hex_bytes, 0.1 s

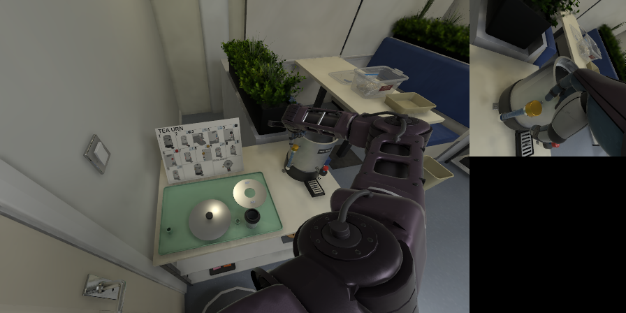R 245 507 551, 13 99 -7, 46 0 89, 27, tips 12 12 104, 13 66 105, 5 36 62, -8 33 56, -18 33 50. Base. Head -37 48. Camera 809, 0 74 67, 100 0 0

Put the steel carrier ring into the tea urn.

83F7967CD7E98197B6ABD800800800800800800800800800800800800800800800800800800800800
